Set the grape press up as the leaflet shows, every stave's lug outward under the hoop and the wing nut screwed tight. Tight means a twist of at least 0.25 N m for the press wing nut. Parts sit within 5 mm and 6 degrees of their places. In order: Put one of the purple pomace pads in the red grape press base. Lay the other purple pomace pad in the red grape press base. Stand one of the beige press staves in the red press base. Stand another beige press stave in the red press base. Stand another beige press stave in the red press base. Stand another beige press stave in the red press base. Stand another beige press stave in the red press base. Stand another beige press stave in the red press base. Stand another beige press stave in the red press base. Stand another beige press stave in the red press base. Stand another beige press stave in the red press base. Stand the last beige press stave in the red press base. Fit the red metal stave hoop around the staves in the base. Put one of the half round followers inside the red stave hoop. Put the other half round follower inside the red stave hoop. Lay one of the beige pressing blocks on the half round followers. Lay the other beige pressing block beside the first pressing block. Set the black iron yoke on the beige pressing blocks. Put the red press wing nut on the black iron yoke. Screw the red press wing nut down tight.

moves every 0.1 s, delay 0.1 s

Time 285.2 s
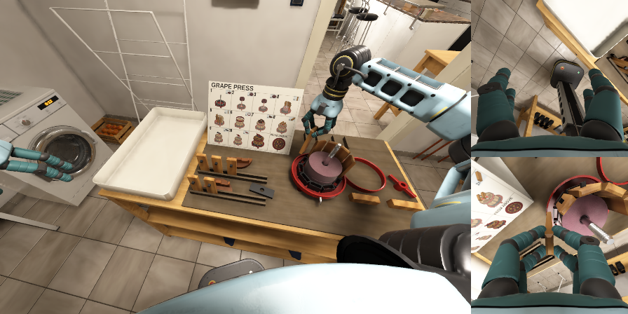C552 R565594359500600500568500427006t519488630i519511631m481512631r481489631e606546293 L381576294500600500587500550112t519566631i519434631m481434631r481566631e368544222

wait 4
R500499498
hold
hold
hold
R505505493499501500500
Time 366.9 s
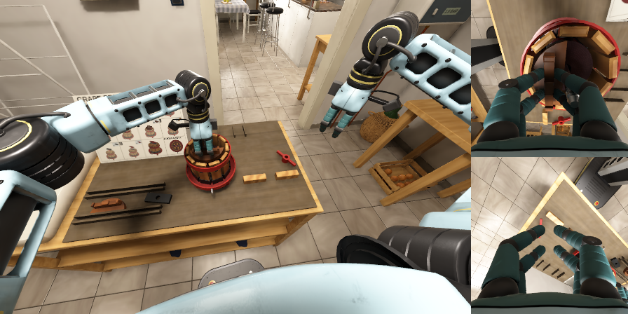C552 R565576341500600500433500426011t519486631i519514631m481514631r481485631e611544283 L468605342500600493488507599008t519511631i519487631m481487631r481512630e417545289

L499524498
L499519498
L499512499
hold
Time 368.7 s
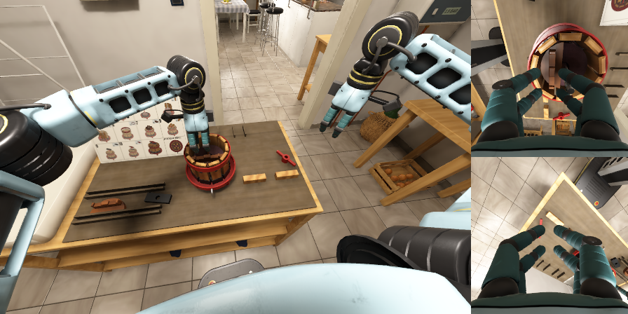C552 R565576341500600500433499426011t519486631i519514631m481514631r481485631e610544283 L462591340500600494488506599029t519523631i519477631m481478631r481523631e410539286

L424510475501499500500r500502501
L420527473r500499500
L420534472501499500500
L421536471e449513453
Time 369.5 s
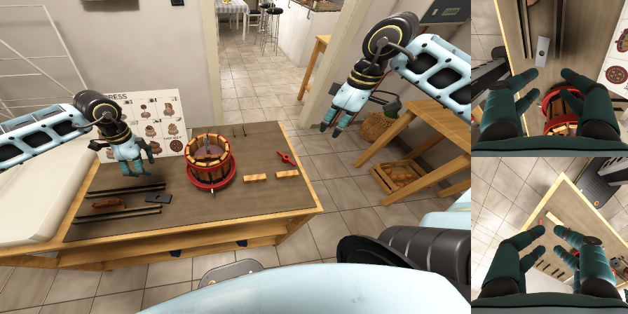C552 R566576341500600500433500426011t519486631i519514631m481514631r481485631e611544283 L412608324501600497487503599032t519524631i519476631m481476631r481524631e376547257

L421535472501499501500
L421535472
L423535472501499501500
L432536475502499501500
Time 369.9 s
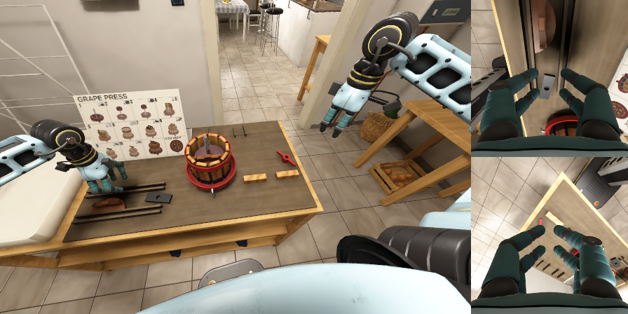C552 R566576341500600500433500426011t519486631i519514631m481514631r481485631e611544284 L386620315501600498486502599032t519524631i519476631m481476631r481524631e370551242

L446537480
L465532487
L481525492
L492515496
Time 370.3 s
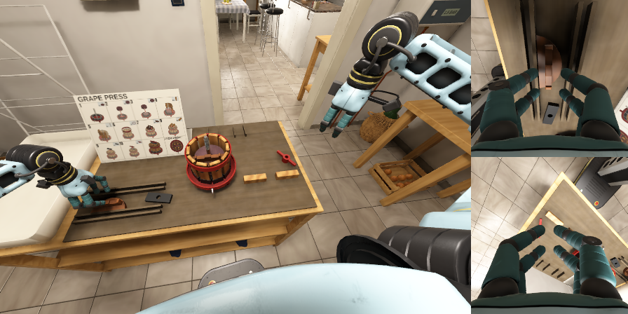C552 R566576341500600500433500426011t519486631i519514631m481514631r481485631e612544284 L372631310501600500485500599032t519524631i519476631m481476631r481524631e369554237

R501500499 L497508498
hold
hold
hold
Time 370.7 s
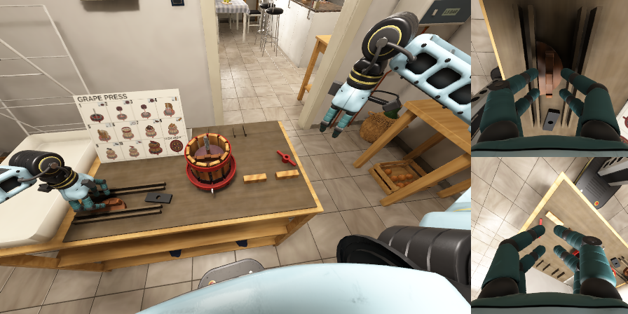C552 R566576341500600500433500426011t519486631i519514631m481514631r481485631e611544284 L371633310500600500485500599032t519524631i519476631m481476631r481524631e369554237

hold
hold
L502499500
hold
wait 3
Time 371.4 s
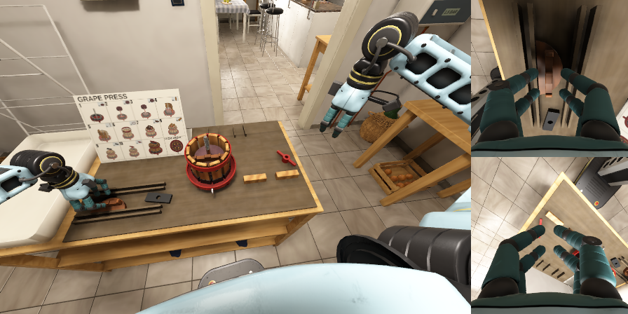C552 R566576341500600500433500426011t519486631i519514631m481514631r481485631e611544284 L371633310500600500485500599032t519524631i519476631m481476631r481524631e369554237

L503510499t500497499i500503499m500503499r500497499
L505520499t500492497i500511497m500511497r500490497e502503508
L505525499t500497499i500504499m500504499r500496499
L503522500t500493499i500510498m500510498r500490498
L501514499t500498502i500501502m500501502r500499502
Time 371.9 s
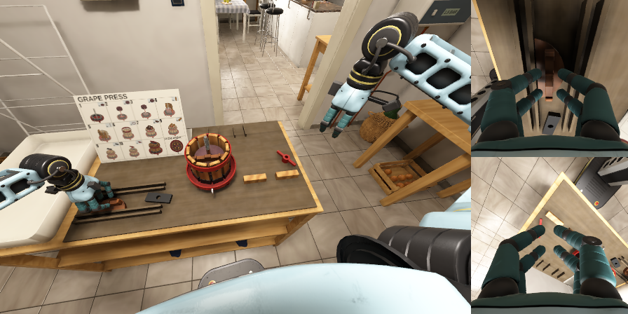C552 R566576341500600500433500426011t519486631i519514631m481514631r481485631e611544284 L373640310500600500485500599021t519519630i519482629m481482630r481519629e370556239

Lm500501502r500499502
Lt500498501i500501502m500501502r500499502
L500500499t500495500i500503501m500504501r500497501
Lt500495500i500505500m500505500r500496500
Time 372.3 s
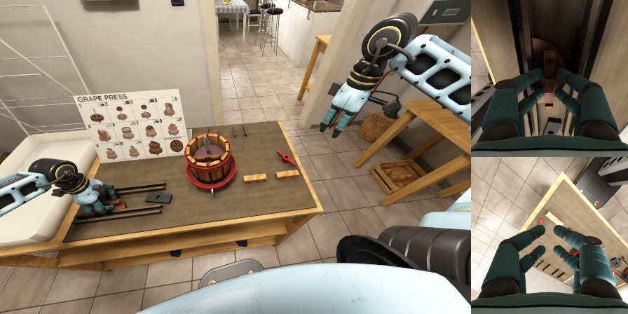C552 R566576341500600500433500426011t519486631i519514631m481514631r481485631e611544284 L373642310500600500485500599014t519515631i519485631m481485631r481516631e370556240

Lt500495500i500505500m500506500r500495500
Lt500501500i500501500m500501499r500495500
Lt500496498i500506498m500506497r500496498
Lt500490495i500515493m500516493r500487494
Lt500484493i500523488m500524488r500479489
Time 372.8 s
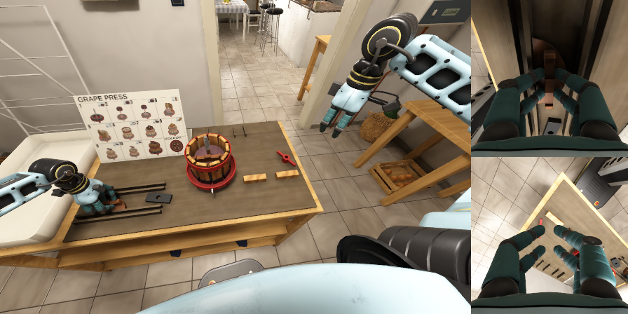C552 R566576341500600500433500426011t519486631i519514631m481514631r481485631e611544284 L373642310500600500485500599010t519513631i519487631m481487631r481513631e370556240

Lt500483492i500525487m500525487r500477488
L501497499t500484493i500524488
L501487500
L503475503
L510462514
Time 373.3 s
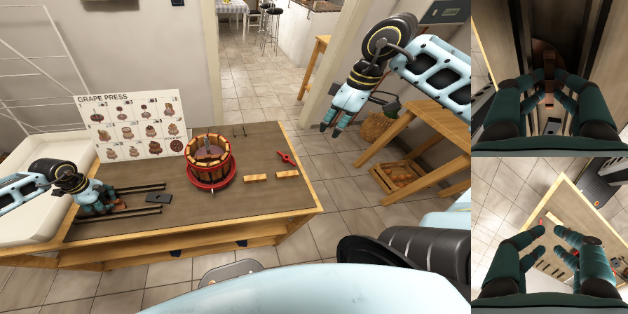C552 R566576341500600500433500426011t519486631i519514631m481514631r481485631e612544284 L373640310500600500485500599008t519512630i519488631m481488631r481512631e370556239

L519454526
L531453542501500500500
L542456552
L550460557e523488554
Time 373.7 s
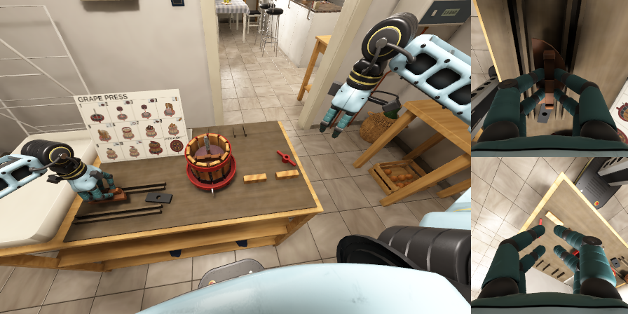C552 R566576341500600500433500426011t519486631i519514631m481514631r481485631e612544284 L379626320500600501485499599008t519512630i519488631m481488631r481512631e372553248

L555461556501500500500
L558461553
L561460549502501500500
L564460544
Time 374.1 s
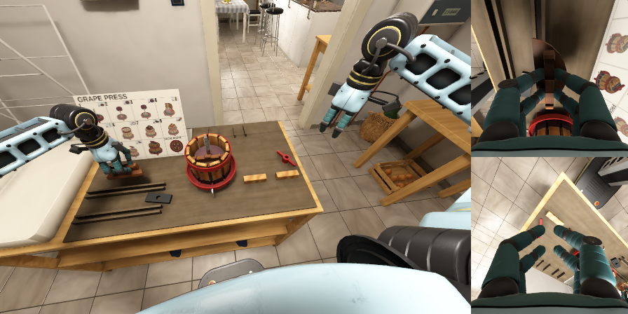C552 R566576341500600500433500426011t519486631i519514631m481514631r481485631e611544283 L397614338500600501485499599008t519512630i519488631m481488631r481512631e382548265

L567460540502501500500
L569461535
L572462532502501500500
L576468526
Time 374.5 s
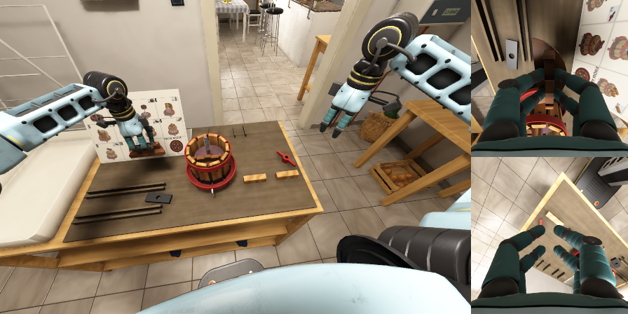C552 R566576341500600500433500426011t519486631i519514631m481514631r481485631e611544283 L419601352500600502486498599008t519512630i519488631m481488631r481512631e397544279

L579473522502501501500
L582480517
L582485512502500500500
L575493507502500500500
